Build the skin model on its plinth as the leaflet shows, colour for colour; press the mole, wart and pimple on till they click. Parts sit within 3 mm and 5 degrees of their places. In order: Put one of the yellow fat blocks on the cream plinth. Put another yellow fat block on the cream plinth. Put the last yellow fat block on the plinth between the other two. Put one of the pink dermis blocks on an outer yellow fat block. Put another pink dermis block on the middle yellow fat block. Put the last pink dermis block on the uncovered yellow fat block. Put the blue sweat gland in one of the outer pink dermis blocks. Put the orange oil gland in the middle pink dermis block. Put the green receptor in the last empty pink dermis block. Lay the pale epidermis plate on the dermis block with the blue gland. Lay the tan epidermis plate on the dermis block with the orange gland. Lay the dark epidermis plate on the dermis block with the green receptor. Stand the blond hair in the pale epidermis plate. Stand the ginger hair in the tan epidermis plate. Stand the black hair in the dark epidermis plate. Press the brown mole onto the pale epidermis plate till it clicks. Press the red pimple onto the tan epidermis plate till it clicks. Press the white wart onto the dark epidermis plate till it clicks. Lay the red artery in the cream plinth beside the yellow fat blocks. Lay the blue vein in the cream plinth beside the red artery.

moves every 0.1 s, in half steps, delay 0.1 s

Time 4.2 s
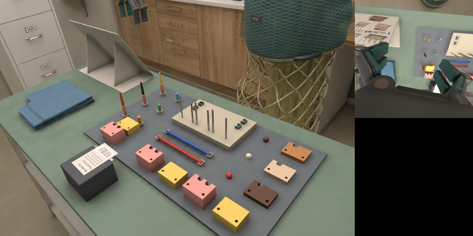C536 R453576514500600500554500416112e530458585

hold
B501500504
B505500515
B509500529
R500502493 B513500542
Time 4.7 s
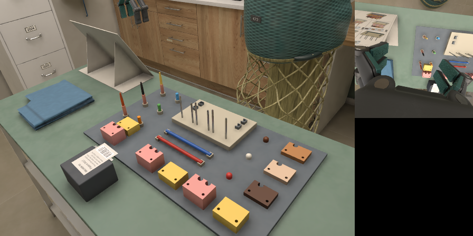C536 R454575509500600499556500417112e529458583

B516501554
R502500496 B519501563
B521501568
R500500497 B522502571
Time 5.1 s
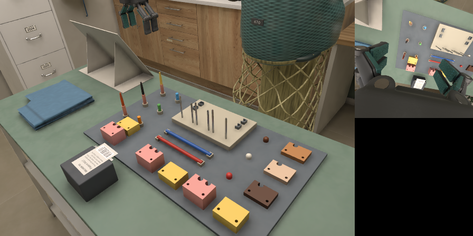C536 R464575476500600500569500428112e525458564

B522502572
B521501567
B519501560
B516501553
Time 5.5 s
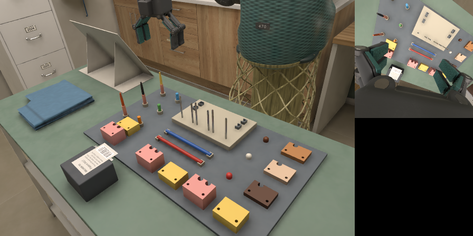C536 R486576436500600500584500446112e526458533

B513501541
B509500527
R498498504 B504500513
R496498508
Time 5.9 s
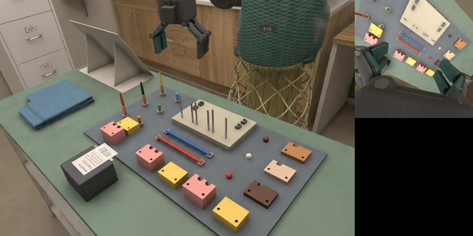C536 R497576422500600500589500454112e528458522

hold
hold
hold
R502490496500498500500
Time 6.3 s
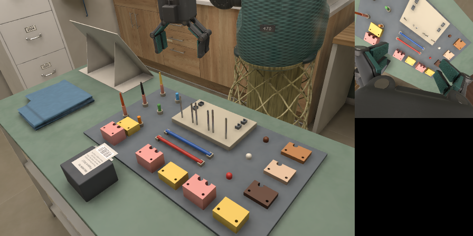C536 R497576422500600500589500454112e528458522

R504484489500494500460
R508504471500486500460
R514534452500476500461
R518556437500470500500
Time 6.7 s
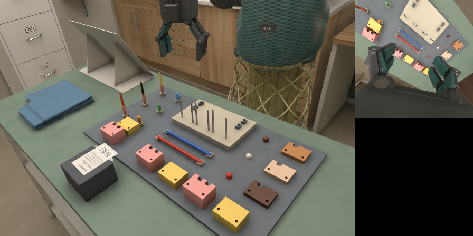C536 R498575418500600500592500461077e527459521

R520564430500466500500
R522564429500462500500
R522564426498462501500
R522566426497462500500
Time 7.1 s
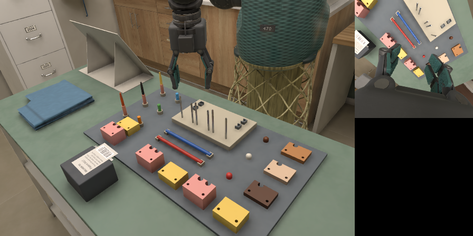C536 R502589403500600501599500487069e521469506

R522568426499462498500
R522566426500464500500
R522566426498462501500
R524566425497462500500
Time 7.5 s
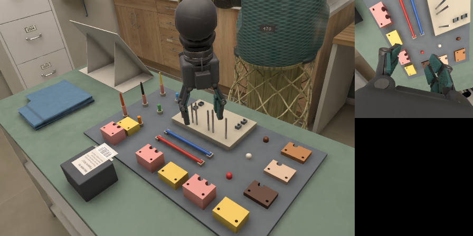C536 R507604387500600501599500515069e517483491

R522566426497462500500
R521566427497462500500
R523566428497462500500
R523566428498464501500
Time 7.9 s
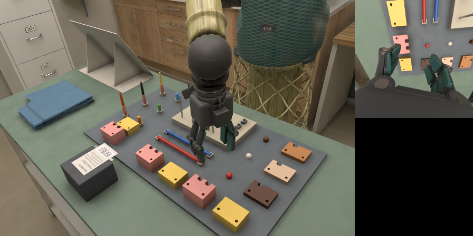C536 R511618370500600501590499543069e514501477

R523564428498464501500
R519558436497468500500
R515550446497474500500
R511544462498480501500
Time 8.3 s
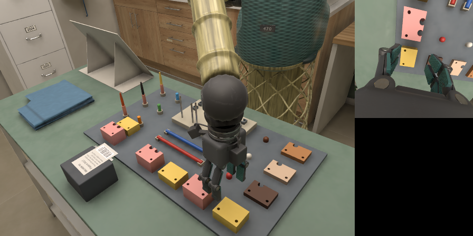C536 R515632356500600501577499564069e515521465

R509540476498486501500
R506530488
R502520496497498500500
R499508498
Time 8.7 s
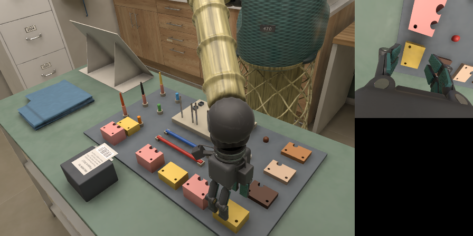C536 R517639351500600501571500570069e517532460

hold
R500500500
hold
hold
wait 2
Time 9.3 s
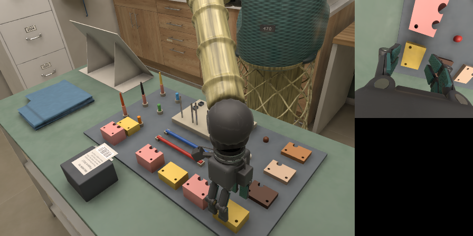C536 R517640351500600500571500571069e516533460

hold
R503498500
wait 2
R500500500
hold
R500504497
R504508495
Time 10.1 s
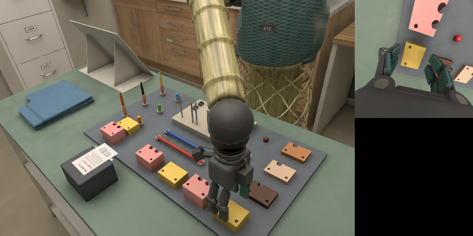C536 R517640351500600500571500571069e517533460

R505518494
R505530494
R504532495500498500500
R502522499
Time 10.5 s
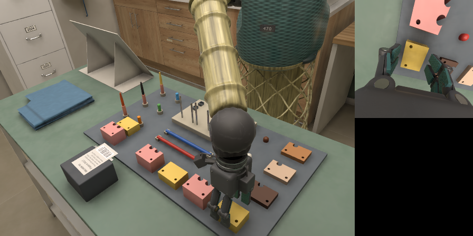C536 R518645349500600500571500571069e517537459

R500512500500500500500
hold
hold
R503500500500500500474
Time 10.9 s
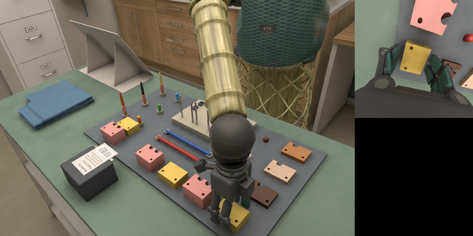C536 R518647349500600500570500571069e517539458

hold
hold
hold
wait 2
R500486500
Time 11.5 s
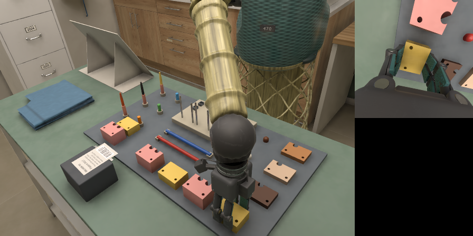C536 R518648349500600500570500571053e518539458

R498470501
R499442506
R502426513
R504428542
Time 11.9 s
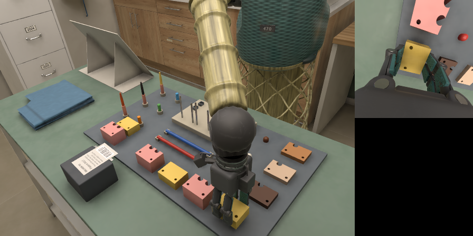C536 R518641350500600500570500571053e517535460

R504444572
R504456592
R505464601e479404558
R507470602e480412560
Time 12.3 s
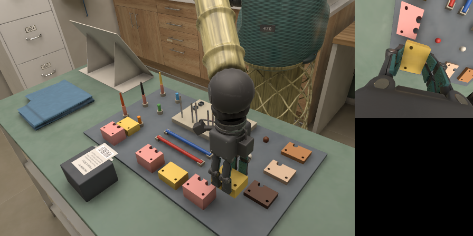C536 R519629363500600499570501571053e515513469

R507470602
R507470602
R507470602
R507470602
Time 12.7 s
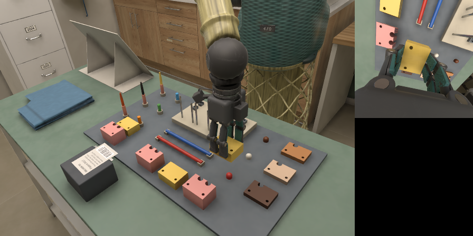C536 R521622385500600499570501571053e512494483

R507470602
R507472600
R506474595
R504478582
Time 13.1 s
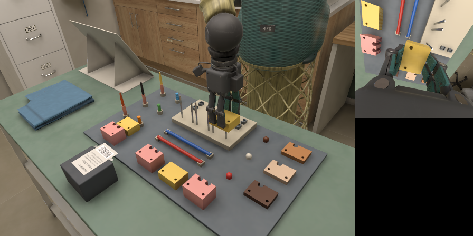C536 R522616407500600499570501571053e512479498

R503482565
R501496549
R502508536
R502514519
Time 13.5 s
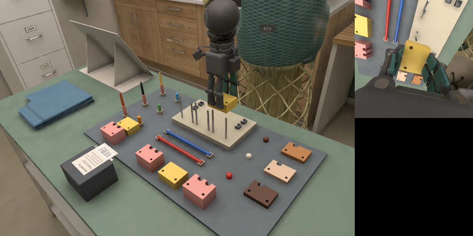C536 R523613423500600499570500571053e512471508

R500514507
R501510502
hold
hold
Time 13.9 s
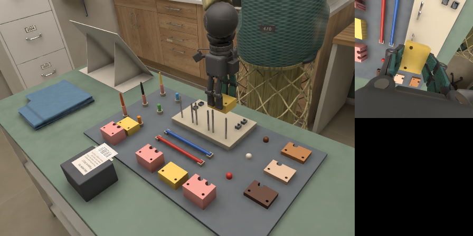C536 R523616425500600500570500571053e512471508

hold
hold
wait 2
R502506499
R500512497
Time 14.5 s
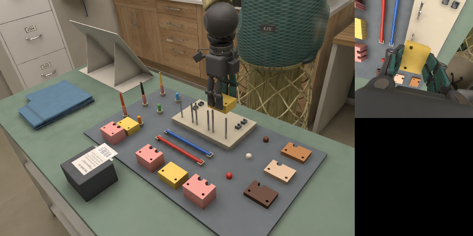C536 R524616425500600500570500571053e512472507

R500516497
R502518499
R500518500
R500518500
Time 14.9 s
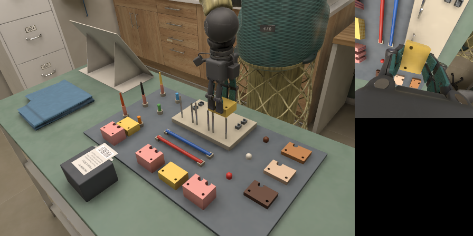C536 R524619425500600500570500571053e512473505

R500518500
R500522500
R501532502
R501544502
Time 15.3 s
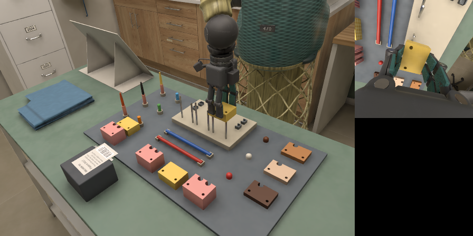C536 R524625425500600500570500571053e512476501

R500554500
R500558500
R500552500
R500542500
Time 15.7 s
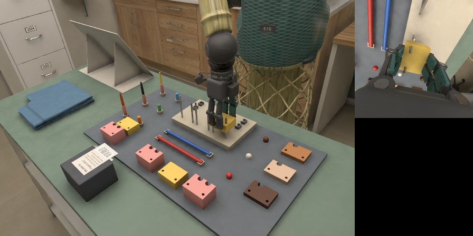C536 R524637425501600500570499571053e513483493

R501526502
R501516502
hold
hold
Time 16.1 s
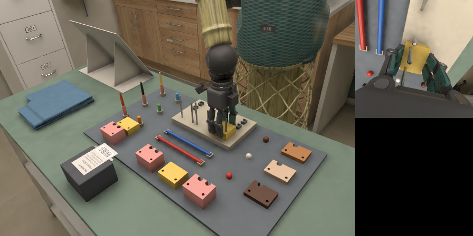C536 R524642425500600500570500571053e513485491

R500500500501500502500
hold
hold
R500500500500500500510
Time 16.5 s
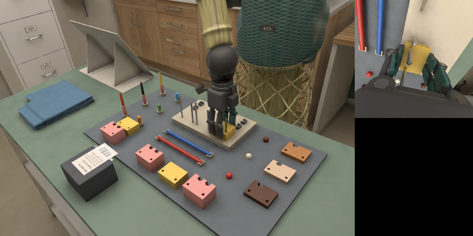C536 R524642425500600501570500571053e514485491

hold
hold
hold
hold
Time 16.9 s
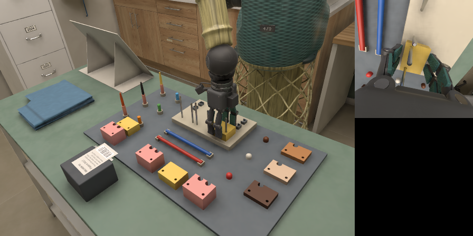C536 R523642425500600500570500571064e514485491

hold
R500488500
R498474501500498500522
R488454504500492500500
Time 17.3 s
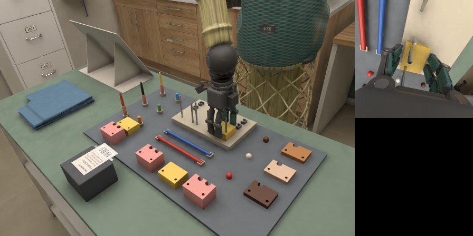C536 R523641425500600501570500571064e514484491

R474440509500486500500
R456432515500476500500
R443434520500468500500
R443442517500470500500
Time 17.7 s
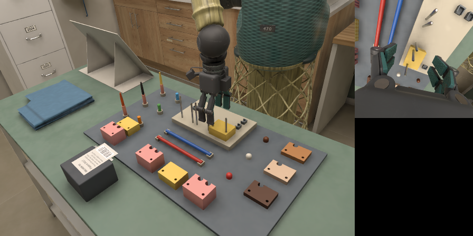C536 R516627427500600500559500581086e507478501

R449454515500472500500
R446474518502468499500
R435492523502462499500
R419500528500456500500
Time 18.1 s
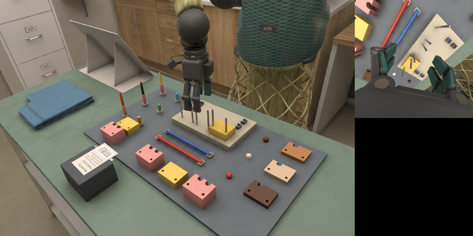C536 R504619431500600500538500593086e493476514

R408502531500450500500
R407502532500448500500
R407504532500448500500e409538563
R405506533501448502500e414542562
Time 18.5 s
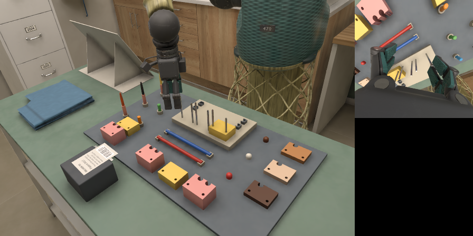C536 R481620439501600500495500600086e468484530

R404510532500448503500
R406510531498448501500
R411510531500448500500
R417510529500452500500
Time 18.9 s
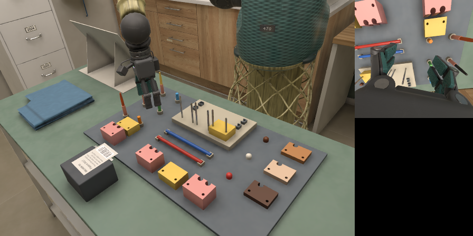C536 R460622447501600500456500590086e452494544

R426510525500460500500
R440516520501466502500
R454524515500474503500
R472536509498484501500
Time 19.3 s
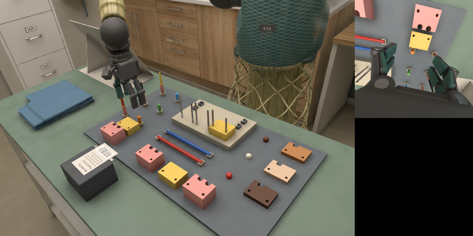C536 R446626451500600500434500575086e444502552

R486544505500490500500
R495536504
R500520500e495512494
R503508500e498506497
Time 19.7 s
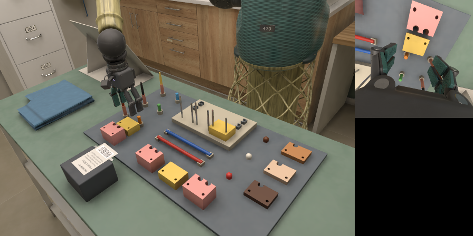C536 R444633452501600500430500572086e441506550

Re499502498
R502498499
hold
R503498498
hold
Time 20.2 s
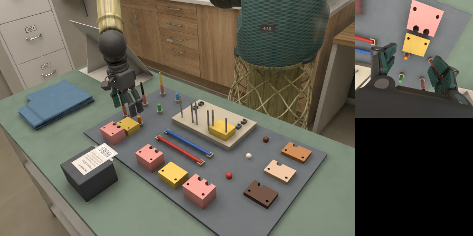C536 R444634452500600500431500572086e441506550

R500500500
hold
hold
hold
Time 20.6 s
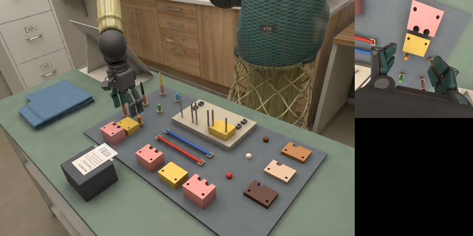C536 R444634452500600500431500572086e441506550

R500506500501500502500
R500518500
R502532499
R500542500
